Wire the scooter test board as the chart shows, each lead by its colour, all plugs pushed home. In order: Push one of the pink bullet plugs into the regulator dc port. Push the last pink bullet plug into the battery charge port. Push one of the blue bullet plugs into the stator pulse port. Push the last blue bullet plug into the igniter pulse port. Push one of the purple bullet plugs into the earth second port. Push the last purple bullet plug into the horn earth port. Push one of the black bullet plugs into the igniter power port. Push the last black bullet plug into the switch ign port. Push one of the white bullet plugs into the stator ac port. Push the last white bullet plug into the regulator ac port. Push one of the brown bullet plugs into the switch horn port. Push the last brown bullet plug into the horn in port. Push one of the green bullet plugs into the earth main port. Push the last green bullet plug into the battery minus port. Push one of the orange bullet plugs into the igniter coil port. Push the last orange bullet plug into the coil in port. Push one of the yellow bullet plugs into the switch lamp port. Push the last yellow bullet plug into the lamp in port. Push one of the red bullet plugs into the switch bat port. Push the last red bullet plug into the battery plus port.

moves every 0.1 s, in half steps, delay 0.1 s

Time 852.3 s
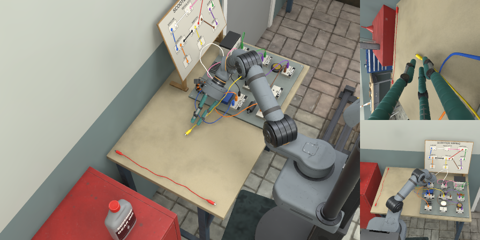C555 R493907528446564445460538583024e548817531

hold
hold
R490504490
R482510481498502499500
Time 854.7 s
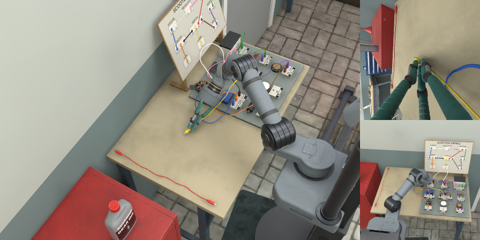C555 R488911523446564446462539584009e543818527

R524398547517488511500
R529394557525480520500
R531398561536472526500
R532404562543468529500
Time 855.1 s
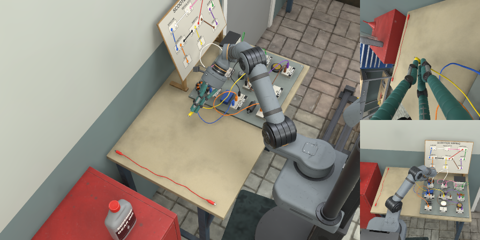C555 R493887534444567451449520584009e550805525

R536410560547464530500
R545418559549462529500
R559428555550462527500
R573440553550462527500
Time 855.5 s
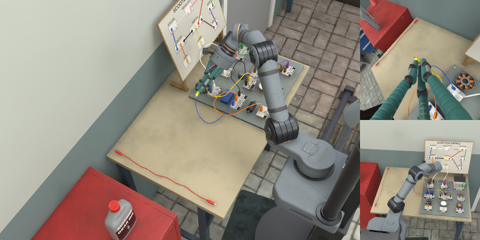C555 R502868546442571461429478566009e559795523

R589456549550462525500
R600474542552460521500
R607494532552460519500
R611508522550460517500
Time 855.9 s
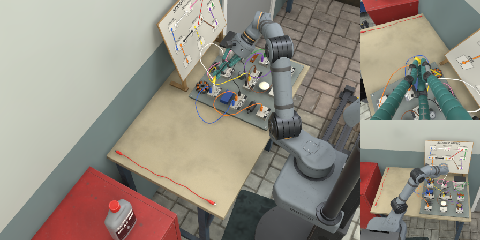C555 R519860556439574471422448534009e572788521

R613516519551460516500
R611518518554458513500
R611520518554458510500
R611522518553458507500
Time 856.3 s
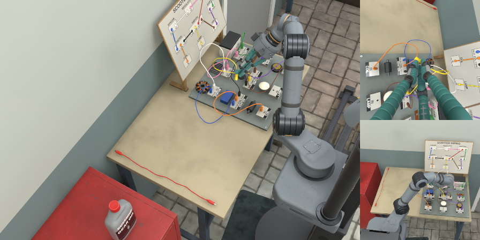C555 R547863560436576484427434479009e586783519

R610524519553458507500
R609526521553458504500
R611536525552460503500
R607550527546464501500
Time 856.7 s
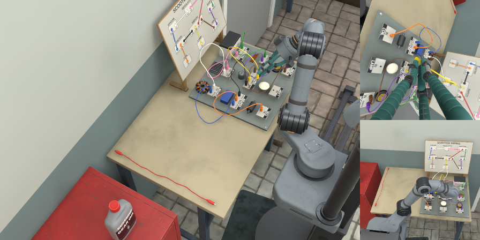C555 R571868565436576495444449435009e600783519

R591574530537472499500
R570590528527480499500
R542586518517488498500
R520570511
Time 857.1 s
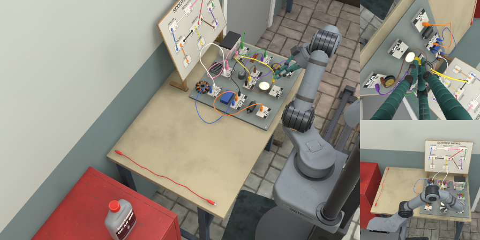C555 R589885570435576501460467415009e615790528

R505548504503500497500
R500528500
R500512500
R500504500
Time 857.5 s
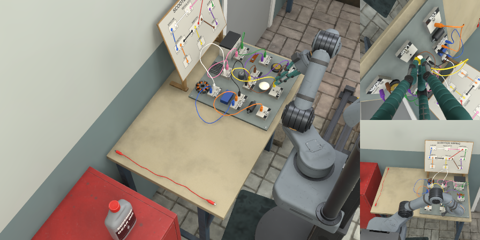C555 R591894571436577502460469413009e618796533

hold
hold
hold
hold
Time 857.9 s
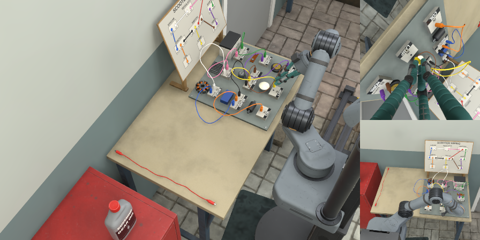C555 R591894571436577502460469414009e618796533

R500502500
R500510500502500501500
R502518501503500503500
R502518501
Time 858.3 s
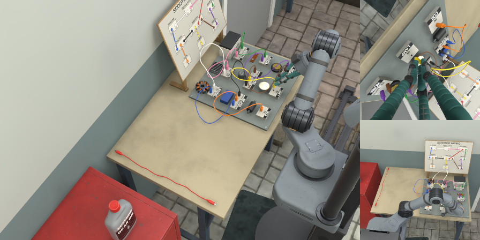C555 R591896571435576503460470413009e618797533

R502516501
R500514500
R500512500500500500495
R500512500500500500495
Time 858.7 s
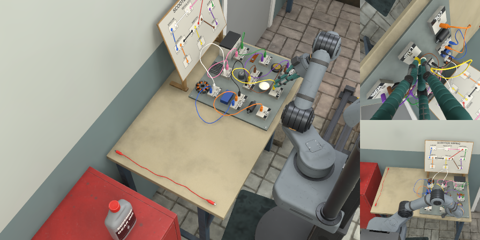C555 R591899571435576503461470413009e620799534

R500514500501500498495
R502518501
R503520500
R503522500
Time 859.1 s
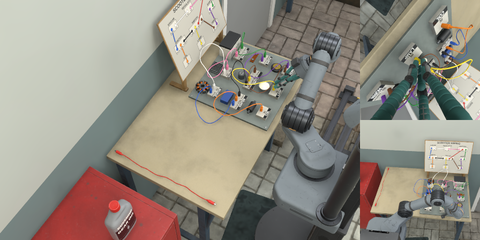C555 R591901571434575504461470413008e620800535

R502520501
hold
hold
R500508500
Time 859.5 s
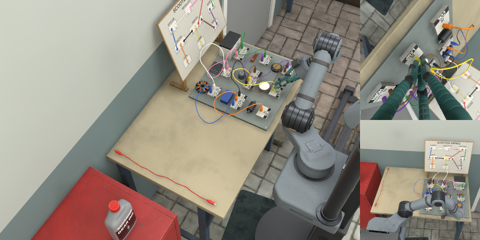C555 R591902571434575504461470413008e621802536

R500502500
R500500500
hold
hold
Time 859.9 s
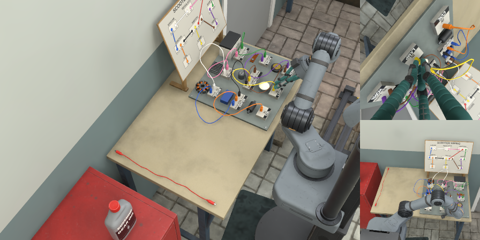C555 R591902571435576504460470413008e620801535

R500502500500500500510
hold
hold
hold
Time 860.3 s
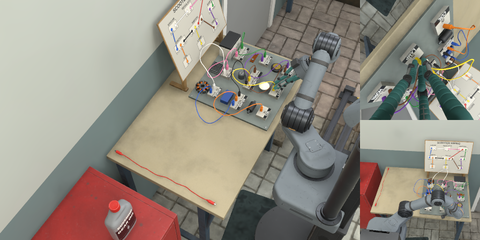C555 R591902571435576504460470413018e620801535

hold
hold
R508488499
R518474499
R523446493
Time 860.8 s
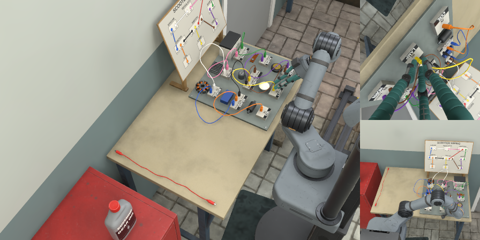C555 R592901571435576504460471413018e620800535

R521420486498500499506
R504398475495500496500
R482388462492500491500
R455406441488502486500
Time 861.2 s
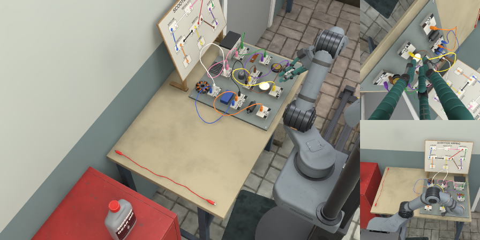C555 R595882567438578503459470414024e618790527

R436434420484502482500
R427460408482502478500
R424476406480504474500
R424488406478506470500
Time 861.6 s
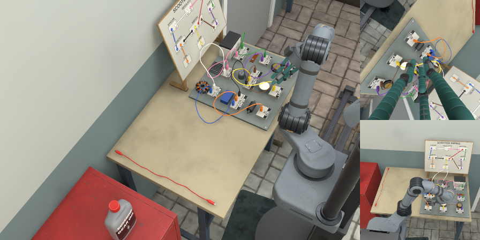C555 R584869553449586497452469418024e600777508

R426494407479506468500
R426498407481504467500
R426498404482506468500
R424498406484506466500
